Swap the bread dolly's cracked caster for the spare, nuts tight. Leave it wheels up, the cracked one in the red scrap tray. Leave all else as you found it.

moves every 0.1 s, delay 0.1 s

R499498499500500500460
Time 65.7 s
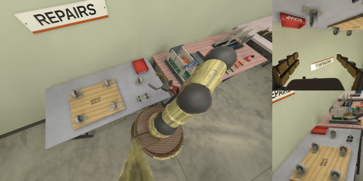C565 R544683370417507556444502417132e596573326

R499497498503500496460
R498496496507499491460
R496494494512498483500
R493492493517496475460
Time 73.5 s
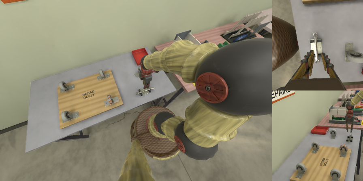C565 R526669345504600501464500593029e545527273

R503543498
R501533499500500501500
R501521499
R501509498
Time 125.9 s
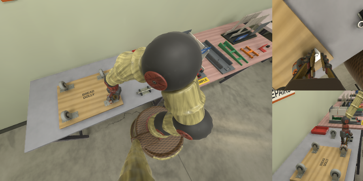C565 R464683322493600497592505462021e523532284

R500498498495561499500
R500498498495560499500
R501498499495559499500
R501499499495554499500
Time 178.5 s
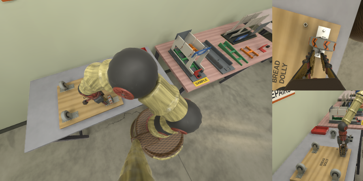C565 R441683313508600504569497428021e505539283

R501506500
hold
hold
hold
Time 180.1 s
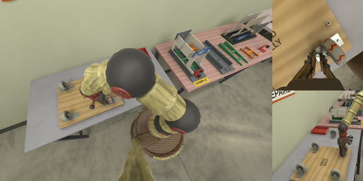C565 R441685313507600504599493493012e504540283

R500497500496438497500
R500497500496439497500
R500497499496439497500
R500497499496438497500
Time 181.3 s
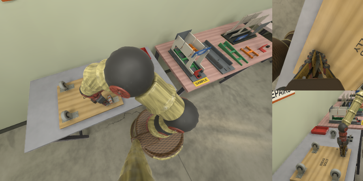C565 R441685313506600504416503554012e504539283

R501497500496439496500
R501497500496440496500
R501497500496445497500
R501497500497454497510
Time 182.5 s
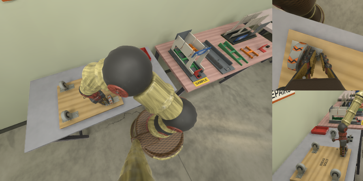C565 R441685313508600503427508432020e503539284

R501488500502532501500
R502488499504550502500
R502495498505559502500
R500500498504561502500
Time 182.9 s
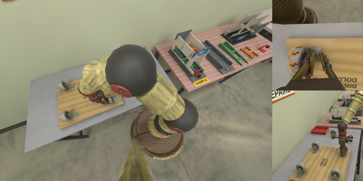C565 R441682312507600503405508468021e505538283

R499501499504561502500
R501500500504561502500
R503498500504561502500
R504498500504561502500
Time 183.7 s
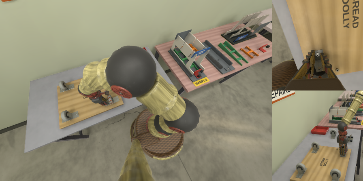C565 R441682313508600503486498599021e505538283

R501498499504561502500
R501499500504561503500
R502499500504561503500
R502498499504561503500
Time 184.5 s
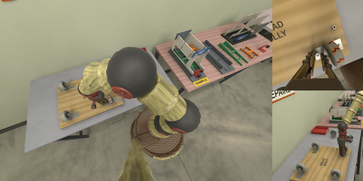C565 R441682313508600503600492494021e505539283

R502498499505561503500
R502498498504559503500
R501498499503553502500
R500499500503544502500
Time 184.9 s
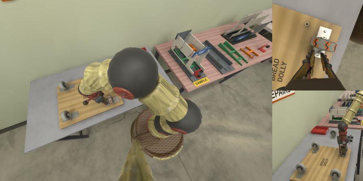C565 R441682313507600504560498420021e506539282

R501499499502527501500
hold
R502498499
R501498500500500500500
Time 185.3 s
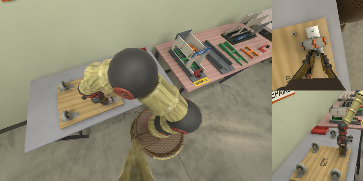C565 R441682312508600503522502402021e506539282

hold
R501499499
R502504499500497500500
R502507500500495500479
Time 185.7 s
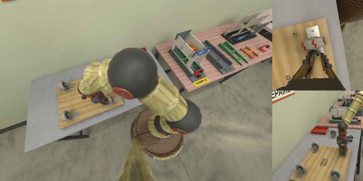C565 R441682313508600503522502402021e505539283

R502505500500496500500
hold
R501498499
hold
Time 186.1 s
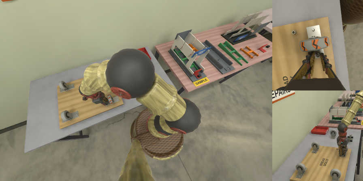C565 R441685313508600503527501404021e504540283

hold
hold
hold
hold
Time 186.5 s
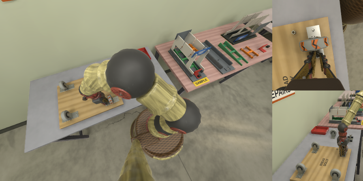C565 R441685313508600504526501404013e504540283

hold
R501498500500496500500
R501498500499478499500
R501498500497458499500
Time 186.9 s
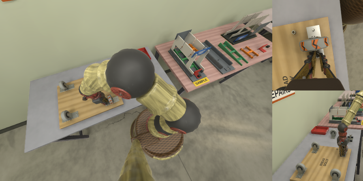C565 R441685313508600503528501404013e504540283

R501498500496445498500
R501498500495440498500
R501498500495439497500
R501498500496439497500
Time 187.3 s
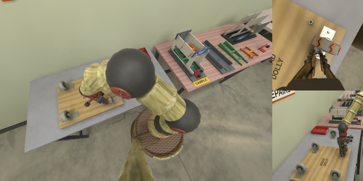C565 R441685313507600504583496445013e504540283

R501498500496438497500
R501498500496438497500
R501498500495438497500
R500498500496438496500
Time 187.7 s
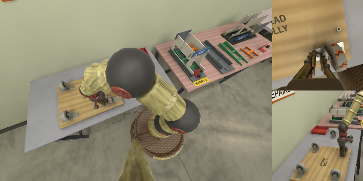C565 R441685313507600504595493529013e504539283

R500498500496439497500
R500498500496439497500
R500498500496438497500
R501499500496438498500
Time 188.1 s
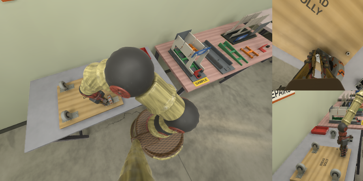C565 R441685313508600503538494592013e503539284

R501499500496439498500
R501499500496439498500
R501498500496439498500
R501498499495438498500
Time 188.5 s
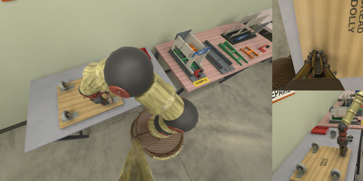C565 R441685313508600504453500588013e503539284

R501498499495438497500
R501498499496439497500
R501498499496439497500
R501498499496439497500
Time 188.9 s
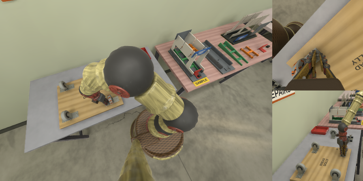C565 R441685313507600504402506520013e503539283

R501498500496442497500
R501498500496448497510
R501498500498467498508
R501498500499487499500
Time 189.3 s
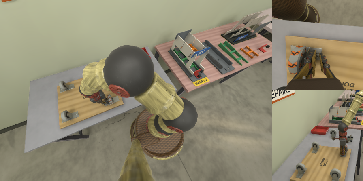C565 R441685313507600503419508442013e503538284

hold
hold
hold
hold
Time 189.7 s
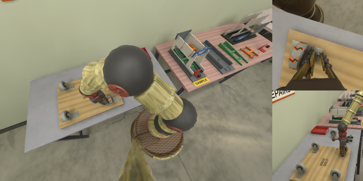C565 R441684313507600503427508433021e503539284

R502494499501505500500
R501491499501513500500
R501491499502531501500
R501495499503548502500
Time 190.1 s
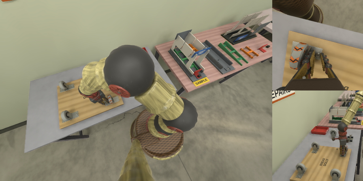C565 R441683313508600503421508439021e504538283

R500498499504557502500
R500498499504559502500
R500498499505559502500
R501498499505559502500
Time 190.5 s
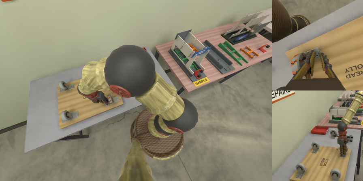C565 R440682313508600503401508510021e504538283

R502499499504559503500
R503499500504559503500
R504498500504559502500
R502498500504559502500
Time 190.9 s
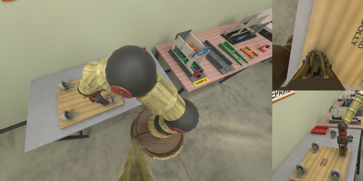C565 R441682313507600503442502581021e505538283

R501498499504559502500
R501499499504559502500
R501498499504559503500
R502498500504559503500
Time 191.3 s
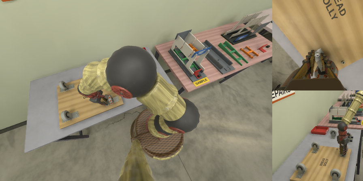C565 R441682313508600503523495597021e505538283

R502498500504560502500
R501498499504560502500
R501499499504559502500
R501498499504557502500
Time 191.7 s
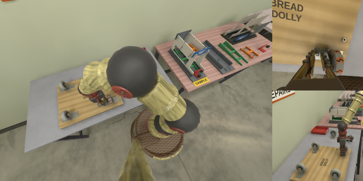C565 R441682313508600503588492546021e505538283

R502498499504550502500
R501498499503539502500
R502499499502522501500
R501498500
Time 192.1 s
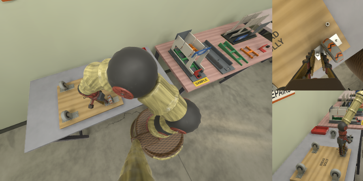C565 R441682313508600503597493477021e505539283

R501498500500501500500
hold
R501499499
R501503499500503501500
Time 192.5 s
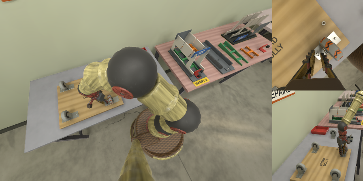C565 R441682313508600503595493470021e505539283

R502507499500505501479
R502505499500504500500
hold
hold
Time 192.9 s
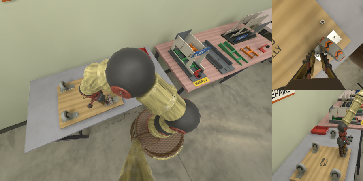C565 R441685313508600503593494465021e504540283

hold
hold
hold
hold
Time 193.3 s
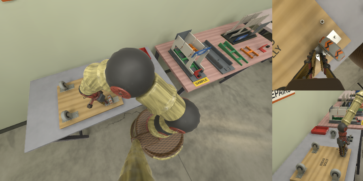C565 R441684313508600503593494465013e504540283

hold
hold
R501498500500498500500
R501498500500486500500
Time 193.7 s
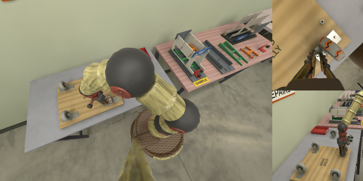C565 R441685313508600503593494465012e504540283

R501498500499471499500
R501498500497456499500
R501498500496446498500
R500498500496440497500
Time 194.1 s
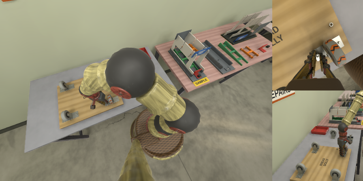C565 R441685313507600504600493501012e504539283

R500498500496439497500
R500498499496439497500
R500498499496440497500
R500498499496440497500
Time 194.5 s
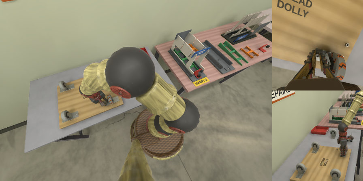C565 R441684313507600504564493577012e504539283

R500498499496439497500
R501498499495439497500
R501498499495439497500
R501498499495440497500
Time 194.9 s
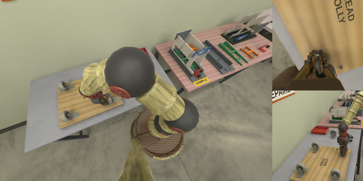C565 R441684313507600504483497598012e504539283

R501498499496440497500
R501498499495440497500
R501498499495440496500
R501498499496440496500
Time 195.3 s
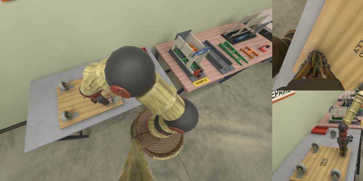C565 R441684313506600504414504550012e504539283

R501498499496439497500
R501498499496439498500
R501497500496441498500
R501496500497450499500
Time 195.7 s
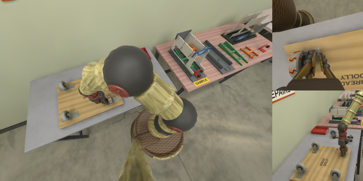C565 R441684313508600503406509466012e503539283

R501495500497461499500
R501496500498477500500
hold
R502499499500499500500
